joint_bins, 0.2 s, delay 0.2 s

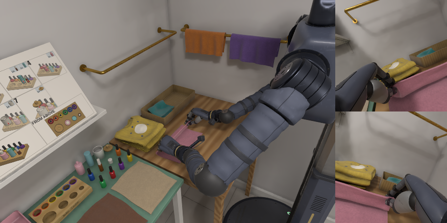R joints 9 22 -54 87 -61 -49 114, 532 -90 62, 62 18 -77, 78 -27 56, 0, tips 16 41 124, 22 52 126, 4 46 125, -13 47 122, -28 49 109. L joints 34 38 -85 83 -65 -35 142, 554 112 62, 50 -39 -77, -82 8 -57, 0, tips 16 -41 123, 23 -53 126, 6 -48 125, -13 -47 122, -27 -48 109. Torso joints 850. Base. Camera 95 819 858, 43 -70 -58, -88 -47 -8

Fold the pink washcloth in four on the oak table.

123 129 126 129 122 126 131 0 128 128 128 128 128 128 128 128 128 128 128 128 128 128 128 126 130 123 131 125 122 130 0 128 128 128 128 128 128 128 128 128 128 128 128 128 128 128 127 128 128 128
